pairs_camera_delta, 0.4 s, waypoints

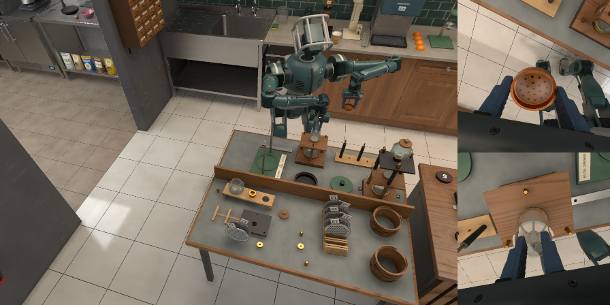R 534 -146 1788, 4 69 73, -95 -19 23, 21. L 752 -288 1845, 5 69 72, -99 -3 10, 59. Base. Camera 1480, -5 -69 -73

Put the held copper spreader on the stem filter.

R: position x=-50 y=-7 z=-28 rotation rx=+0.0 ry=-0.1 rz=+0.0 | L: position x=-53 y=+30 z=-20 rotation rx=+0.2 ry=+1.9 rz=+2.0 grip=-10 | base forward=+0 left=+0 turn_left=+0.0
